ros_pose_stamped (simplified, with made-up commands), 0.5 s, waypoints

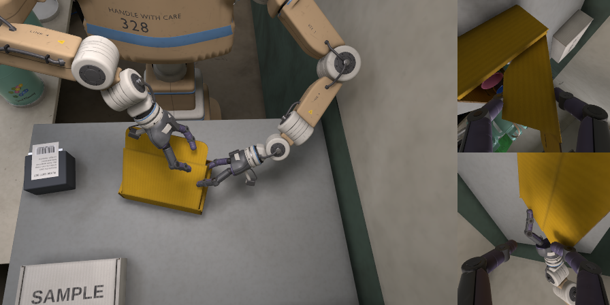R 444 65 270, 33 51 -80, -94 23 -24, 50, tips 0 -33 146, 0 33 147. L 463 99 140, 21 -89 -40, 73 -13 67, 47, tips 0 35 146, 0 -29 145. Base. Camera 690 76 960, -34 12 -93, 8 99 10
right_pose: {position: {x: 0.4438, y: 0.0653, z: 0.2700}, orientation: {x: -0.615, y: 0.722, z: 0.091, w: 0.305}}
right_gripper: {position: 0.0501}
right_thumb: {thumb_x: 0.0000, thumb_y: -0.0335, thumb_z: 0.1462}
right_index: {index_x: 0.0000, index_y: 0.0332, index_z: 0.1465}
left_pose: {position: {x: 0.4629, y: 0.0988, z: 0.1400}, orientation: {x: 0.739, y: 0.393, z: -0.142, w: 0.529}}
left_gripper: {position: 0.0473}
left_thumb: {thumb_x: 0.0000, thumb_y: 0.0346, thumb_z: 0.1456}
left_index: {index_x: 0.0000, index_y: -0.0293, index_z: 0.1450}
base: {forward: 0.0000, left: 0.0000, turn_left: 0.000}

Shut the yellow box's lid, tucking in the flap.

right_pose: {position: {x: 0.4208, y: 0.0761, z: 0.2369}, orientation: {x: -0.598, y: 0.736, z: 0.084, w: 0.305}}
right_gripper: {position: 0.0499}
right_thumb: {thumb_x: 0.0000, thumb_y: -0.0339, thumb_z: 0.1460}
right_index: {index_x: 0.0000, index_y: 0.0334, index_z: 0.1465}
left_pose: {position: {x: 0.4624, y: 0.0992, z: 0.1395}, orientation: {x: 0.742, y: 0.391, z: -0.143, w: 0.526}}
left_gripper: {position: 0.0316}
left_thumb: {thumb_x: 0.0000, thumb_y: 0.0157, thumb_z: 0.1407}
left_index: {index_x: 0.0000, index_y: -0.0104, index_z: 0.1408}
base: {forward: 0.0001, left: 0.0000, turn_left: 0.000}
